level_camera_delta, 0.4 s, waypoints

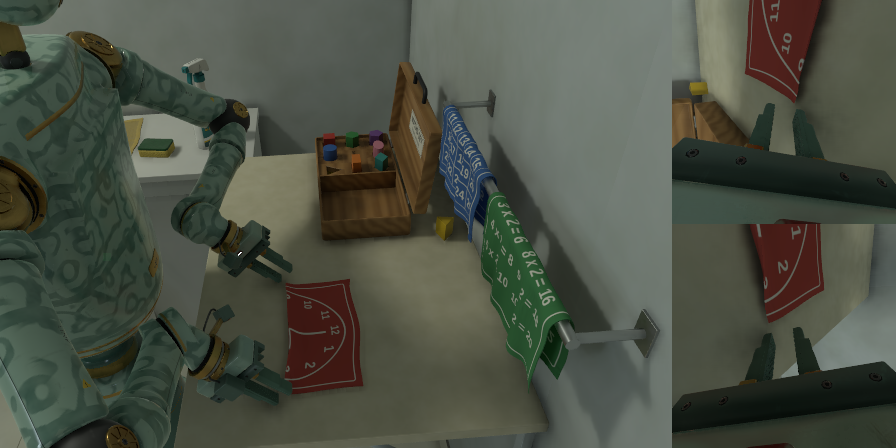R -122 773 570, 70 71 5, 71 -70 5, 24. L -140 774 867, 71 71 6, -70 71 -6, 24. Base. Camera 805, -2 60 80, 100 4 0

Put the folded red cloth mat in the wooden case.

R508467483500500518509 L506468504496480517508 B500500500
